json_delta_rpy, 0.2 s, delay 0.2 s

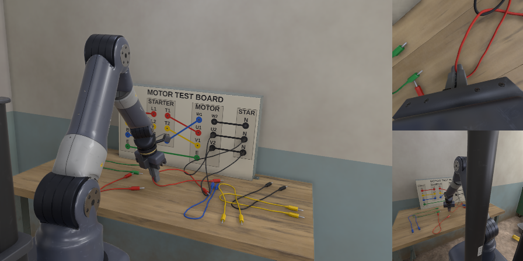R 553 23 23, 33 -10 -94, -29 -96 0, 2. Base. Camera -459 -458 503, 92 30 -25, 32 -94 5

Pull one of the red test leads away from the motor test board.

{"arm": {"position": {"x": -34.6, "y": 4.4, "z": 0.4}, "rotation": {"roll": 0.1, "pitch": 0.3, "yaw": -6.7}, "grip": 0.00}}
